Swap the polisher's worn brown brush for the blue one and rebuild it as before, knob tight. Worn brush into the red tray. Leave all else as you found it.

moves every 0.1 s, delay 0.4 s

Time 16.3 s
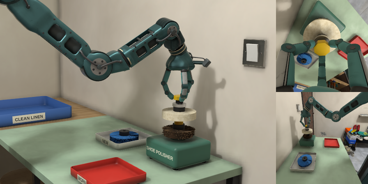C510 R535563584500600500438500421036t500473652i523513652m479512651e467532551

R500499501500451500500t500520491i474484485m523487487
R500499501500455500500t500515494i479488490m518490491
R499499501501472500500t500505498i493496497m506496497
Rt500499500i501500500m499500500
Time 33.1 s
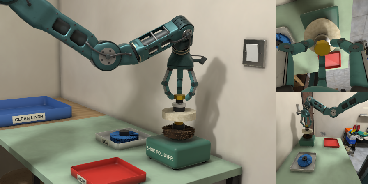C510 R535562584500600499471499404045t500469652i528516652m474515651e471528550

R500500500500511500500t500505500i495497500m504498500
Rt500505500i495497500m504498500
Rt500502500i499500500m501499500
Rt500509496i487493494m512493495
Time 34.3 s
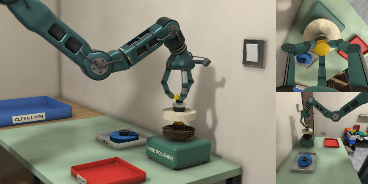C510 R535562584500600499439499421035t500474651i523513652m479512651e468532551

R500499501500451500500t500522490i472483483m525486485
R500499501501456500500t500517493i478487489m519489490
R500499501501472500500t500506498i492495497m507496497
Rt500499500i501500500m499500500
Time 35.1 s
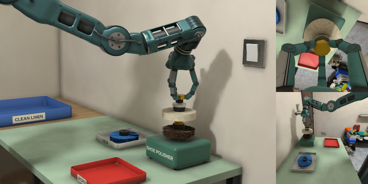C510 R535562584500600500548500412037t500473652i524514652m478513651e481513550

R499501500500547500500m498501500
R499500500500550499500
R499500500500551500500t500498500i502501500m497502500
R500500500500551500500t500498501m497502501
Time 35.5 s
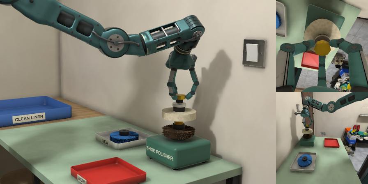C510 R535562584500600499524499403042t500471652i526515652m476514651e478519550

R500501500500550500500t500498501
R500500501500547499500t500501501i498499500m501499501
R500500501500530499500t500505500i496498500m504498500
hold
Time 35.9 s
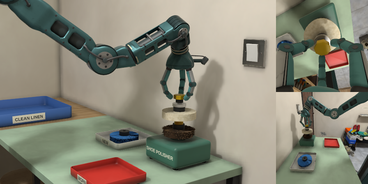C510 R535562584500600500454500411047t500468652i528516652m473516652e469530550

Rt500505500i496498500m504498500
R500500500500497500500t500504498i495497498m505497498
R499500500500480501500t500515494i482490492m517490492
R499500500500462501500t500518492i478487489m521488489
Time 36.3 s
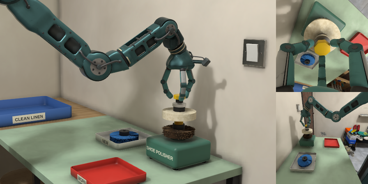C510 R535562584500600500420500440042t500471653i526515652m475515652e466534552

R500499500500452500500t500518492i478487489
R500499500500449500500t500519491i476486486m521488488
R500499500500449500500t500521490i474485485m523487487
R500499500501449500500t500522490i473484484m524486486
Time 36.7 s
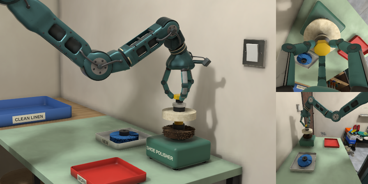C510 R535562584500600500439499421035t500474652i524514652m479512651e468532551

R500499500501451500500
R500499500500455500500t500516493i479488489m519489490
R500499501500472500500t500506498i493496497m507496497
Rt500499500i501500500m499500500
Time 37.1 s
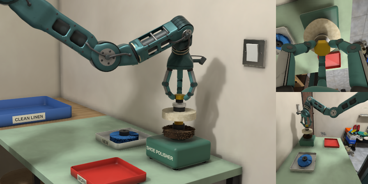C510 R535562584500600499507499400035t500474651i523513651m479512651e475523549

R500499501500498500500t500499500
R500499501500503500500t500498500i501501500m499501500
R500500501500519500500t500498500i501501500m499501500
R500500500500536500500t500496500i503502500m497501500
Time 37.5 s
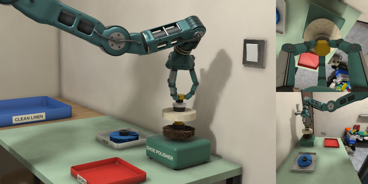C510 R535562584500600500547500412037t500473652i525514652m478513651e480513551

R499501499500547500500t500497500i502501500
R499500499500550500500m498501500
R499500500500551500500t500498500i501501500m497501500
R500500501500551500500
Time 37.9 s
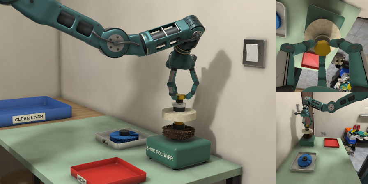C510 R535562584500600500524500403043t500470652i527515652m475514651e478519550

R500500501500551500500m498501501
R500500501500547499500t500501501i498499501m501500501
R500500501500529499500t500503501i497498501m503498501
Rt500504500i496498500
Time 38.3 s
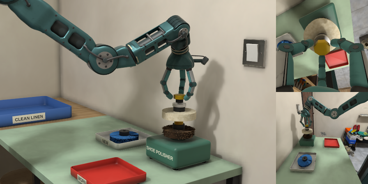C510 R535562584500600500453500412048t500468652i528516652m473516651e469530550

Rt500505500i495497500m504498500
Rt500503499i496497499m504498499
Rt500511496i485492494m514492494
Rt500519492i476486487m523487488
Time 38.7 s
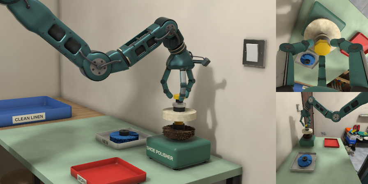C510 R535562584500600500420501440043t500470653i526515653m474515653e466533552

R499500500500497500500t500515494i481489490m518490491
R499499500500481500500m516491492
R499499500500462501500t500513495i483490492
R500499500500451501500t500514494i482489491
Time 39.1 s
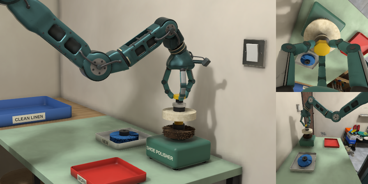C510 R535562584500600500420500440036t500473652i523513652m478513651e466534552

R500499500500449500500
R499499500500450500500t500515494i480488490m518489491
R500499501500450500500t500517493i478487488m520488489
R500499501500451500500t500518492i476486487m521487488
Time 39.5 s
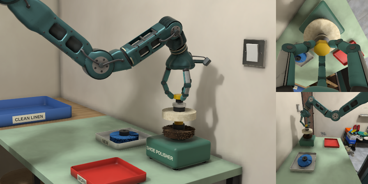C510 R535562584500600500455499411035t500474652i523513652m478512651e470530550

R499499501501455500500t500514494i482489491m517490492
R499499501501472500500t500505499i494496498m506497498
Rt500499500i501500500m499500500
Rt500498500
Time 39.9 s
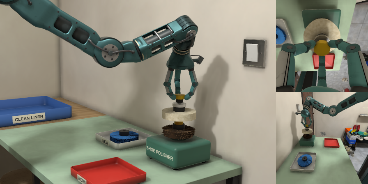C510 R535562584500600499524499403035t500474652i523513652m478512651e477519550

R499500501499503500500t500498500i501501500m499501500
R500500501499519500500t500497500i501501500m498501500
R501501500499536500500t500496500i503502499m495503500
R500501500500547500500t500496500i504502499m495503500
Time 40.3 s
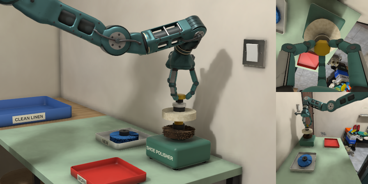C510 R535562584500600501548501412039t500472652i525514653m477513652e480514550

R500500499500550500500i503502500
R499500500500551499500
R499500500500551499500t500499500
R499500501500550500500
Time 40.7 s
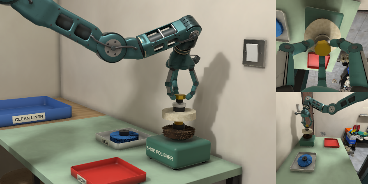C510 R535562584500600499507499400047t500468652i528516652m473516652e476522549

R500500501500547500500t500502500i498499500m502499500
R500500501500530500500t500504500i496498500m504498500
Ri496498500
Rt500504500i496498500m503498500
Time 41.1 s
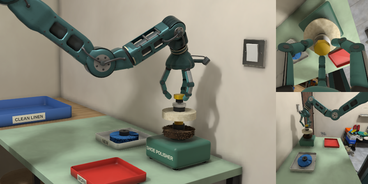C510 R535562584500600500438500421051t500467652i530517652m471517652e468532551

R500500500500497500500t500504500i496498500m503498500
R500500500500481500500i496498500m503498500
R500500500500462500500t500508497i488493495m511494496
R500500500500451500500t500518492i476486487m522487488
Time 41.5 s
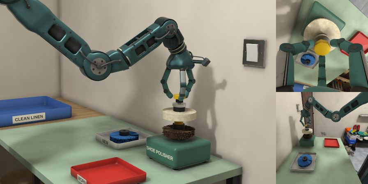C510 R535562584500600500420500440042t500471652i526515652m475515652e466533552

R500499500500449500500t500522490i472484483m526485485
R500499500500449500500t500522489i472484482m526485484
R500499500501449500500i472484483
R500498501501450500500t500521490i473484484m525486485
